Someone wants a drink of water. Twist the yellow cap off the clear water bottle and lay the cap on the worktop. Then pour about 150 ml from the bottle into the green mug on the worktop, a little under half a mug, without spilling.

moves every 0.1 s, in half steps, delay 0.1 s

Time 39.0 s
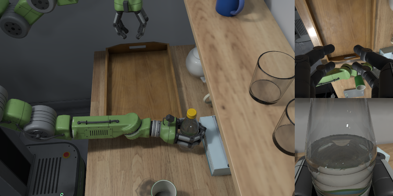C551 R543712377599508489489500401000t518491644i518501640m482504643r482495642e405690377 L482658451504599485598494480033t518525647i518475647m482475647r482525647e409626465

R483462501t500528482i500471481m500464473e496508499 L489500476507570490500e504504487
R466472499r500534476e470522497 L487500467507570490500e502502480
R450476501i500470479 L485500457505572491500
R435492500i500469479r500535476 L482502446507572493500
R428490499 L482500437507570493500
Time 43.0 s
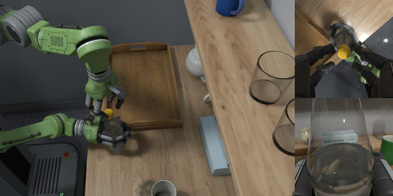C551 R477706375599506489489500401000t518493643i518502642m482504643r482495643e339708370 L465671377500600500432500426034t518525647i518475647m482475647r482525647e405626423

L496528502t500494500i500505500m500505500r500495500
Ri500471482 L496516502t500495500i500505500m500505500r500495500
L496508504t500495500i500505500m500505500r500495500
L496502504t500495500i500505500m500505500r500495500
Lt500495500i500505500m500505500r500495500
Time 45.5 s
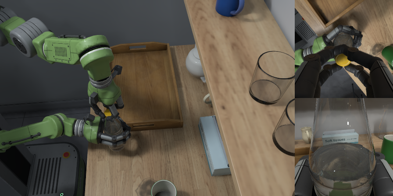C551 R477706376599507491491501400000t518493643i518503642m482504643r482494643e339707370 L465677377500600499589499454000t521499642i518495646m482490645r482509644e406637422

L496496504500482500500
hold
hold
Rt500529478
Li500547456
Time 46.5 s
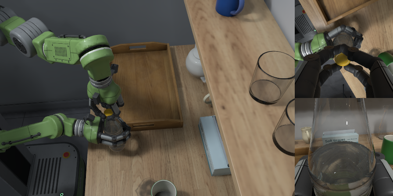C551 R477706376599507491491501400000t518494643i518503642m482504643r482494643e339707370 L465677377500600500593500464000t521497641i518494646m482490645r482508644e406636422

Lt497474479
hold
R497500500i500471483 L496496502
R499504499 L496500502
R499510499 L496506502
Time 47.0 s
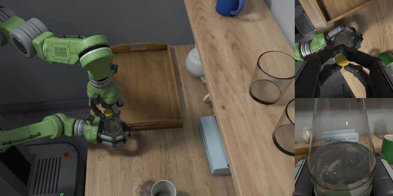C551 R477706376599508491491501400000t518494643i518503643m482504643r482494643e339707370 L465677377500600500593500464000t521497641i518493646m482489645r482508644e406637422

R497518500i500470482 L496514502
R499520501 L494516503m500547460
R499514501 L494512503
R499506499 L496502502499486501500
L496498502499468501500
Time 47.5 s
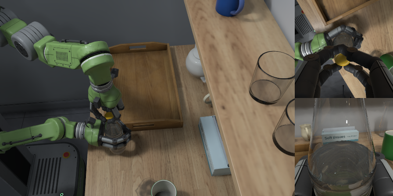C551 R477710376599507491491501400000t518494643i518503643m482504643r482494643e338707370 L465681377500600500593499464000t521497641i518493647m482489645r482508644e405640422

L496498502499444501500
R499500499 L497498503499420501500
Re504504501 L497496503499404501500e503498500
L496496502499396501500
L496496502499394501500e503496497
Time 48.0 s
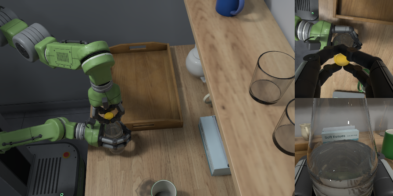C551 R477711376599508491491501400000t518494643i518503643m482504643r482494643e338707370 L465681377500600500597500525000t521497641i518493647m482490645r482507644e406642422

L494496503499396501500
Re506502500 L494496503499412501500e503496500
L496496502499436501500
L496496502500462500500e501494499
L496496502500482500500
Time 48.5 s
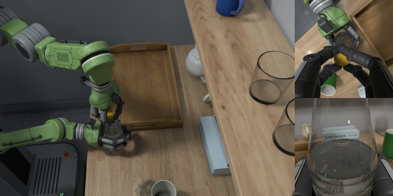C551 R477711376599508492492501400000t518494642i518503643m482504643r482494643e338707370 L465681377500600500555500583000t521497641i518492647m482490645r482507644e406641422

hold
hold
L496500502
L496504502497496500500
L494506503499490501500
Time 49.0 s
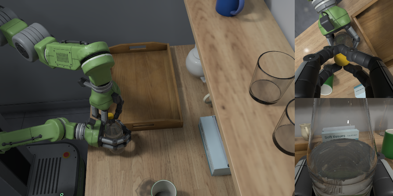C551 R477711376599508491491501400000t518494642i518503643m482504643r482494643e338707370 L465681377500600500552499585000t521497641i518492647m482490645r482507644e406641422

R499494501497504500500 L494510503499480501500
L496510502499458501500
L496510502499434501500
L496510502500412503500e503508500
L496510502500400503500e503504500
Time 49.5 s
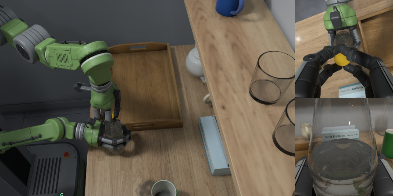C551 R477711376599508491491501400000t518494642i518503643m482504643r482494643e338707370 L465681377501600500520500598000t521497641i518493647m482490645r482507644e406643422

L496510502499402501500r500459464e501506501
Ri500469481e504510498 L496510502499412501500e500506503
L497508503500440500500i500550454m500541463r500460464e501504501
L497508506500468500500t496475481m500537467e501504501
L495508506500486500500
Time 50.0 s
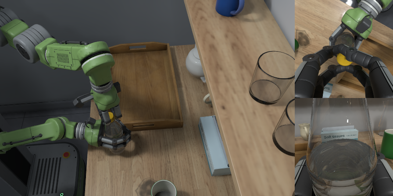C551 R477711376599508490490501401000t518494642i518503643m482504643r482494643e339708370 L465682376500600499452501587000t522496640i518491647m482499642r482506643e406643422

R499494501 L495508506r500458464
Rr500535476
Li500551453
L496508504501498501500r500457463
Rr500536475 L496506504501488501500
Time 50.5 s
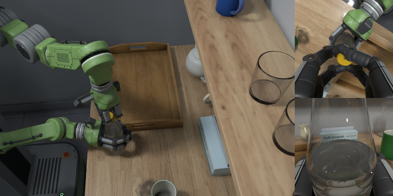C551 R477711375599507489489500401000t518494642i518503643m482503643r482494643e339708370 L465681376500600499448501585000t522496640i518491647m482499642r482507644e406643422

L495504506503472500500
L495500506503448500500e501500499
L495496506501424501500m500537466e501492499
L496496504500408500500e500488500
L496496504500400500500i500550454m500537467r500457463
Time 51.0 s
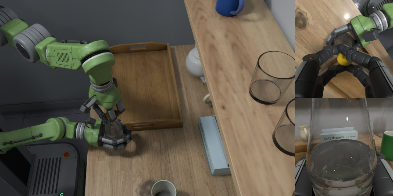C551 R478710375599506490489500401000t518494642i518503643m482503643r482494643e339708370 L465681377499600500416500554000t522496640i518491647m482499642r482507644e406642422

L496498504500402500500t497485489i500540470m500526480r500468477
L496498504501410499500t497507501i500511491m500500498r500494495
L494498503501436499500t497526506i500487499m500479504r500515502
L494498503500462500500t497528507i500484500m500477505r500517503
L493496505500484500500t497528507m500474505r500516503
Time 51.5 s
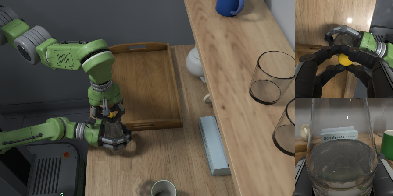C551 R477711375599507490490501401000t518494642i518503643m482503643r482494643e339707370 L465681377500600500401500483000t522504641i518487645m482491643r482515645e407644422

L490500507t497524505m500488502r500509501
Lt497522504m500496500
L490502505t497521504r500500499
L492502503500512503500t497520504m500501500r500496498
L492502500501528501500t496519504r500493498
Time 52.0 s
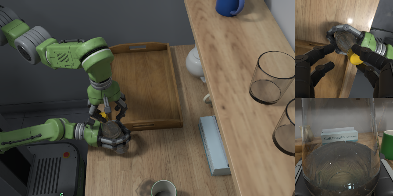C551 R477711375599506490490501401000t518494642i518503643m482503643r482494643e338707370 L465680378501600499402501479030t521521644i518475647m482474646r482533648e406644422

L492502500501554501500t497505502i500506498m500505499r500490497
Re507502501 L492500503500578500500t498494499i500515495m500514496r500480494e494482503
Re507504501 L493500505500598500500t498488497i500523492m500521493r500471491e493472507
L495500506501610499500t498495499i500515495m500515495r500477493e496470504
L497498506501616499500t498504502i500501500m500504499r500484496e496472504
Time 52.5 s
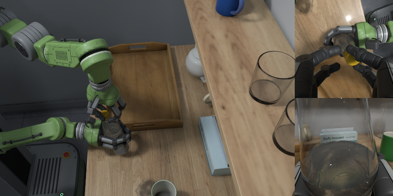C551 R477711375599506489489499401000t518494642i518503643m482504643r482494643e339708370 L464681377500600499409500541000t520508640i518492641m482490642r482523646e405641423

Re501508501 L499498507501618499500t498511505i500492503m500494503r500492498
L499500507500618500500t498513505i500490503m500490504r500495499
L499498507500618500500t498515506i500491503m500491503r500497500
L500496508501618499500t498516505i500493502m500493502r500498500e502482504
L499500510501618499500t498509505i500503501m500500501r500496500e503496503
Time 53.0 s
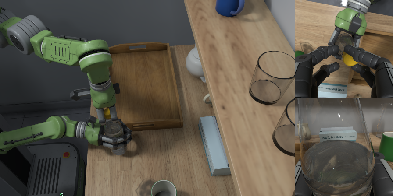C551 R478711375599507488488497401000t518493643i518503643m482504643r482495643e339709370 L464680377500600499491501600009t520508641i518483645m482484645r482523646e404635424

L500498508500618500500i500504501m500501501r500496500e504498501
L502498510500618500500r500496500e506500503
L500500508501618499500t498510504i500501500r500496499e504502501
L499500507501618499500t499508503i500501500r500496499
Ri500470481 L497498503499618499500t499510501i500491500m500493500r500502499e500494500
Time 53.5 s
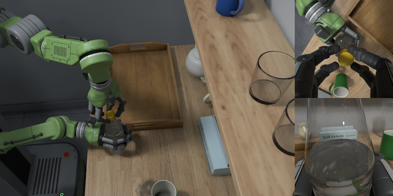C551 R478711375599508489489499401000t518493642i518503643m482504643r482495643e339709370 L464681378500600500583500556013t519515645i518486646m482484646r482521646e404635424

L497498503499614499500t500508501i500491501m500493501r500503501e503502500
L494500503500600500500t500508501i500490501m500492501r500505501
L497498503500582500500t500500501i500499501m500500501r500499501e503502497
Re503496500 L497498503500556500500r500498500
L497498503500532500500t500497500
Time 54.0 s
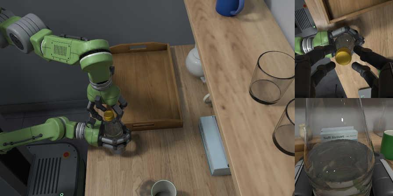C551 R477711375599507489489500401000t518494642i518503643m482504643r482495643e339709370 L464681378499600500596501470030t518523647i518477647m482477647r482523647e404634424

hold
L494500503
hold
hold
hold
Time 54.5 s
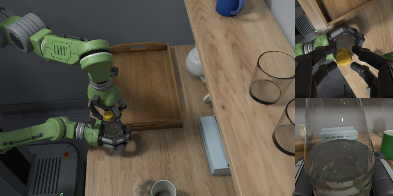C551 R477711375599507489489500401000t518494642i518503643m482504643r482495643e339708370 L464681378499600500593500462026t518521647i518479647m482479647r482521647e404634424

hold
hold
L497500503
hold
hold
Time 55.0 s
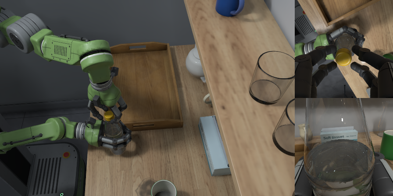C551 R477711375599507489489500401000t518494642i518503643m482504643r482495643e339708370 L464681378499600500593501462026t518521647i518479647m482479647r482521647e404634424

hold
Lt500504500i500496500m500496500r500504500
L494496503500504500500
L496494504500512500500
L496494504499526499500e500506500
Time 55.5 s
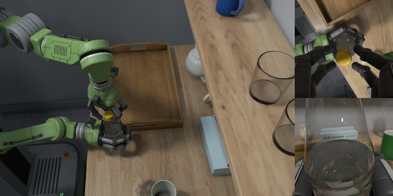C551 R477711375599507489489500401000t518494642i518503643m482504643r482495643e339708370 L464681378499600500592501460033t518525647i518476647m482476647r482524647e404634424

L496496504499552499500
L496500504501574499500e501502499
L497496503501594499500e503502497
L496498502500608500500e501502499
L496498502500614500500e500498500
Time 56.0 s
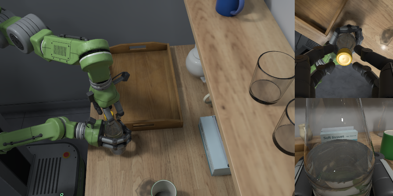C551 R477711375599507489489500401000t518494642i518503643m482504643r482495643e339709370 L464680378500600500551500414034t518525647i518475647m482475647r482525647e404634424

L497500503500612500500e501502499
L497498503500600500500
Re503498500 L497498503499580499500t500496500i500504500m500504500r500497500e503504500
L497496503499552499500t500494500i500506500m500506500r500495500
L497500503500528500500t500494500r500495500
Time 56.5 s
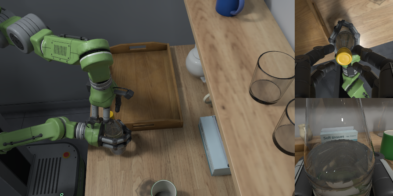C551 R477711375599507489489500401000t518494642i518503643m482504643r482495643e339709370 L464680378500600500466500406031t518523647i518477647m482477647r482524647e404634424

Lt500494500i500506500m500506500r500495500
L499498501t500494500i500506500m500506500r500495500
Lt500494500i500506500m500506500r500495500
Lt500494500i500506500m500506500r500495500
Lt500494500i500506500m500503500r500494500
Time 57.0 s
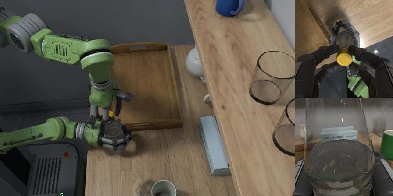C551 R477711375599507489489500401000t518494642i518503643m482504643r482495643e339709370 L465680378500600500459500409012t518514647i518485647m482485647r482517647e404634424

Lt500494499i500506499m500501499r500500499
Lt500494499i500506499r500500499
Lt500494500i500506500
Lt500499499i500501499m500503499r500498499
Rm500463472 Lt500493496i500510495m500513495r500488496
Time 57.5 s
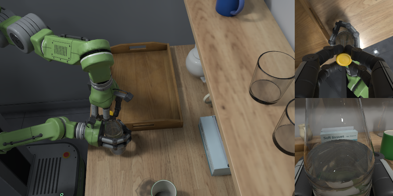C551 R477711375599507489489500401000t518493642i518503643m482504643r482495643e339709370 L465680378500600500459500409000t518508647i518492647m482484647r482517647e404634424

L496498504500488500500t500486492i500520489m500523490r500478491
L496498504500472500500t500481490i500526485m500529485r500472486
L497496503500446500500t500488494i500517491m500520491r500482492
L497496503500424500500t499488494i500517491m500520491r500482492
L496496502500406500500t499489495i500516492m500518492r500483493
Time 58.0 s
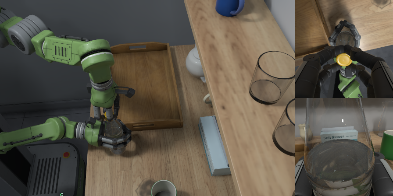C551 R477711375599507489489500401000t518494642i518503643m482504643r482495643e339709370 L465680378499600500487500401000t519506646i518495645m482489646r482512645e404635424

L496496502500398500500t499489494
L496496502500396500500t499487493i500518490m500521490r500481491
L497496503500396500500t499485492i500521488m500523488r500478489e501508499
Rt500529479 L497496503500396500500t499484491i500524486m500526486r500476487
L497496503500402500500e501498499
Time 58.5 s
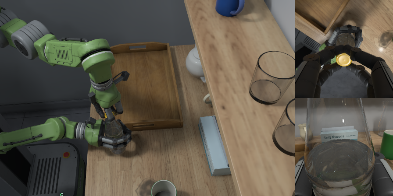C551 R477711375599508490489501401000t518494642i518503643m482504643r482495643e339709370 L465681378499600500572500431000t519506646i518495645m482489646r482512645e405640423

L494496503500424500500
L494496503500448500500i500523486
L497496503501474499500t499490494i500518489m500521489r500480491
L497496503501490499500t499493496i500516490m500518491r500483492
Lt499494497i500515491m500517492r500484493
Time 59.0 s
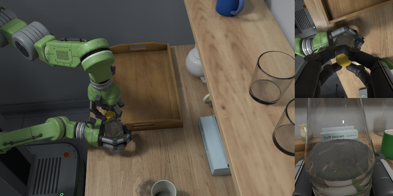C551 R477711375599508490489501401000t518494643i518503643m482504643r482495643e339708370 L465680378500600500597500475000t520501643i518496645m482489645r482512645e406641423

Rr500536474
L497496503500502500500i500515492
hold
hold
Rm500463471 Li500514492
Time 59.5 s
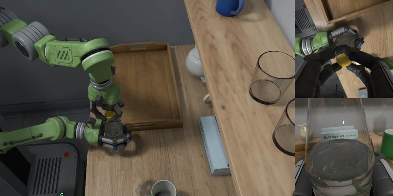C551 R477711375599508489489501401000t518494643i518503643m482504643r482495643e339708370 L465681378500600499597500475000t520502644i518496645m482490645r482513645e406641423

Lt499499499i500508495m500511495r500488496
Lt499508502i500496499m500501499r500497499
Lt499515503i500488501m500494501r500504501
Lt499516503i500486502m500494501r500504501
Lt499514502i500487502m500494501r500505501
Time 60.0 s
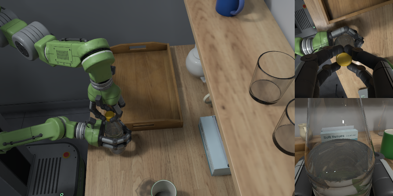C551 R477711375599508490489501401000t518494643i518503643m482504643r482495643e339708370 L465680378500600499597500475006t519511646i518489645m482485646r482515646e406641423

Lt499505500i500491501r500503500
Lt499500500i500497500r500501500
Lt500497500i500503500m500503500r500497500
Lt500495500i500505500m500505500r500496500
Lt500495500i500505500m500506500r500495500
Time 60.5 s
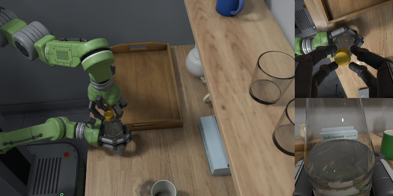C551 R477711375599507489489500401000t518494643i518503643m482504643r482495643e339708370 L465680378500600500597500475021t518518647i518481647m482482647r482517647e406640423

Lt500495500i500505500m500506500r500495500
Lt500495500i500505500m500501500r500495500
Lt500495500i500505500r500495500
Lt500497500i500506500m500499499r500500499
Lt500498499i500506498m500509497r500495498
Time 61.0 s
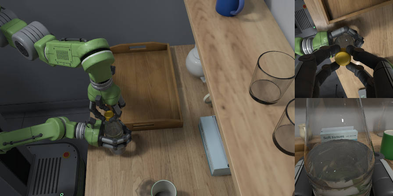C551 R477711375599507489489500401000t518493643i518503643m482504643r482495643e339708370 L465680378500600500597500475009t518511647i518486648m482485648r482512647e406640423

Lt500497498i500508496m500513496r500493497
Lt500496498m500510497
L496496502500498500500t500496498m500507498
L494496503500486500500i500505498e500492500
L496496504500470500500
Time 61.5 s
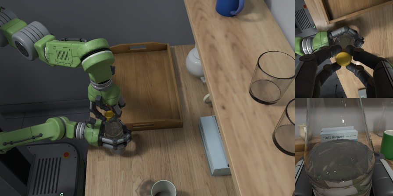C551 R478711375599507489489500401000t518494643i518503643m482504643r482495643e339708370 L465680378499600500597500477006t518510646i518488646m482488647r482512646e406640423

L494496503500444500500e500498500
L494498503500420500500e500498500
L494496503500402500500e500496500
L496496504500392500500e500496500
L496496504500388500500t500495498i500506498m500509497r500491497e500498500
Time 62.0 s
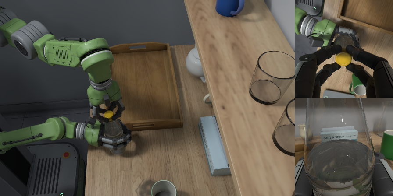C551 R477711375599507489489500401000t518494643i518503643m482504643r482495643e339707370 L464680378500600500591500542006t518510646i518488646m482488647r482511646e405640423

L496496504500388500500i500507497m500510496r500490496e501496499
L494496503500388500500e501496499
L496496502500390500500t500495498i500508497e501496499
L497496503500390500500i500507497m500510496e504496498
L497494503500388500500e503496500
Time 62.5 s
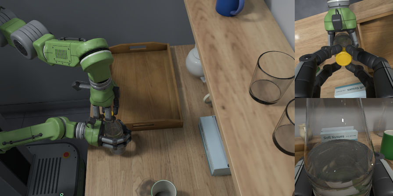C551 R477711375599507489489500401000t518493643i518503643m482504643r482495643e339707370 L464680378500600500511500599005t519510646i518489646m482488647r482511646e405640423

L496494504500388500500e503498500
L496496504500388500500e503500500
L497496503500388500500e503498500
L497494503500388500500e503496500
L497494503500390500500e503500500
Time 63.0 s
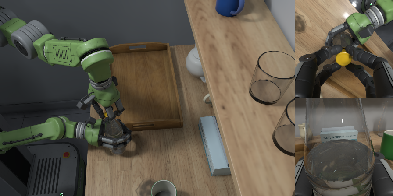C551 R477711375599508489489500401000t518493643i518503643m482504643r482495643e339707370 L464680378500600500421500561004t519509646i518489646m482488646r482511646e405639423

L494498503500392500500
L496498504500406500500
L496496502499426499500i500506498r500490495
L497490503499454499500
L494480503500480500500
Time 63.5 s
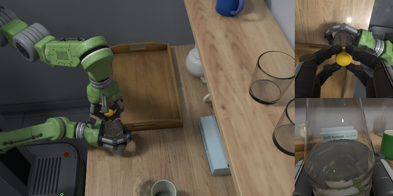C551 R477711375599507489489500401000t518494643i518503643m482504643r482495643e339708370 L464679378500600500402500482004t519509646i518489646m482488646r482511646e406642423

L496470504500494500500
L496464502
L494470503
L496478504
L496490504
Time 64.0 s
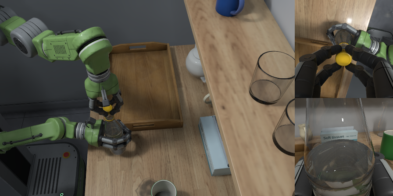C551 R477711375599507489489500401000t518494643i518503643m482504643r482495643e339708370 L464672378500600500403500477005t519509646i518489646m482488646r482511646e406637422

hold
hold
L491498510500508497500
L484498523498522493500t499496498i501506498m501510496r501490496
Ri500471482 L472500542495540487500
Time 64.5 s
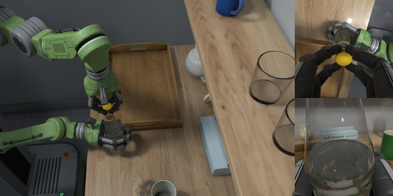C551 R478711375599507489489500401000t518494643i518503643m482504643r482495643e339708370 L464671379501600499402501481005t519509646i518489646m482488646r482511646e406636423

L461498560494554483500e444540555
Re503506500 L455498573498566479500e429536568
L451500580500576476500e422540573
L448512583505584474500i501507498m501511496r501490496e421554574
Re503498500 L448526586510590474500e427572571
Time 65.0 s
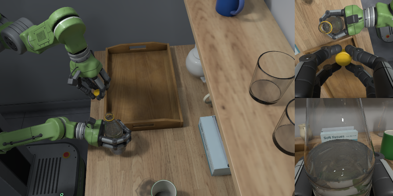C551 R477711376599507490490500401000t518494643i518503643m482504643r482495643e339709370 L454672396518598490409520537005t519509646i518488646m482488646r482510646e389647438

Re501496499 L450548587516594477500e433590564
Re503494500 L455570575520594478500i501507497m501511495r501490495e440592556
L466592558523588483500i501507497m501511495r501490495
L479604538522574491500i501507497m501511495r501490496
L488610519518556498500m501510495r501490496
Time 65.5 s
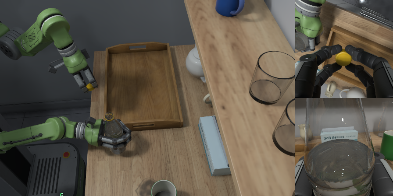C551 R477711376599507489489500401000t518494643i518503643m482504643r482495643e339708370 L443689415527595485472522593004t519509646i518489646m482489646r482511645e371669454

L495610509514536505500i501506498m501510496r501489496
Rt500528480 L497606503513520509500
L500596500512508514500
L499584499509502517500
R496492502 L497572500506498514500i501506498m501510496r501489496
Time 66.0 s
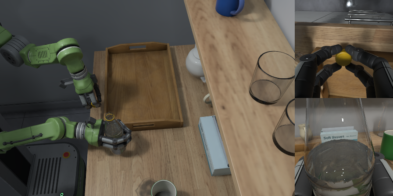C551 R477711375599507489489500401000t518493643i518503643m482504643r482495643e339708370 L442717416516598492494509599005t519509646i518489646m482489646r482511646e368681456

R497484500 L497558500505498510500i501506498m501510496r501489496
R499474501 L499544501503500506500i501506498m501510496r501489496
R504468498500502500500 L499532501i501506497m501511495r501489495
R515470495500504500500 L499518501500500500500i501506497m501511495r501489495
R531476487504506498500 L496508502t499497499i501504498m501507497r501493497
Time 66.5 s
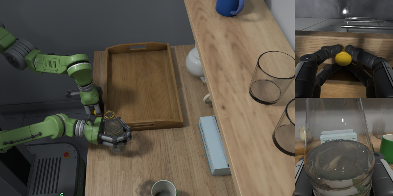C551 R478706375599507488488500401000t518493643i518503643m482504643r482495643e340708370 L442730416509599495493505600005t519509646i518489646m482489646r482511646e370684455

R547484478508508497500 Lt500499500i500501500m500502500r500498500
R561492469517512494500 Lt500501500i500499500m500499500r500501500
R575494463525516490500 L499498501t500501500i500499500m500499500r500501500
R586496460533516487500 Lt500502499i500498500m500498499r500502499
R592496457540516486500 Lt500503500i500497500m500498500r500502500
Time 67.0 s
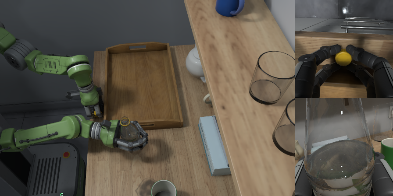C551 R495703367598503479479516404000t518493643i518503643m482504643r482495643e354709372 L442731416509599495493505600008t519511646i518487646m482487647r482512646e370685455

R593498455547518484500 Lt500508500i500492500m500493500r500507500
R592498457553518484500 Lt500515500i500488500m500487500r500514500
R587498458555516485500 L497496500t500513500i500490500m500490500r500511500
R576502464553512486500 L497490500t500506500i500494500m500494500
R567508469552510485500 L496478502t500501501
